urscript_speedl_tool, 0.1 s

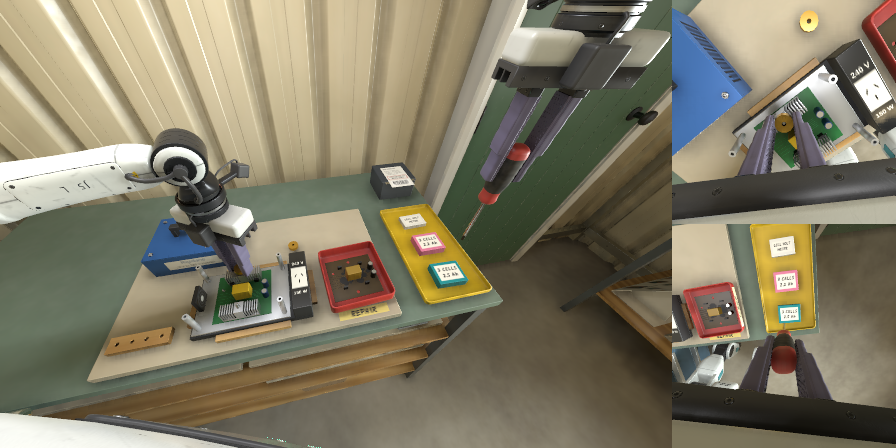R 257 188 302, 0 100 0, 100 0 -6, 29. L -209 410 277, 0 100 0, 95 0 -31, 26. Base. Head 8 45. Camera 496, 0 71 71, 100 0 0

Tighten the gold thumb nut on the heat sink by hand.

speedl(in_tool([0.000, 0.000, 0.000, 0.00, 0.00, 0.00]), a=5) # right
rq_move(255) # right
speedl(in_tool([0.005, -0.001, 0.001, 0.00, 0.00, 2.22]), a=5) # left
rq_move(255) # left
set_base([0.000, 0.000, 0.00])
set_head([0.00, 0.00])
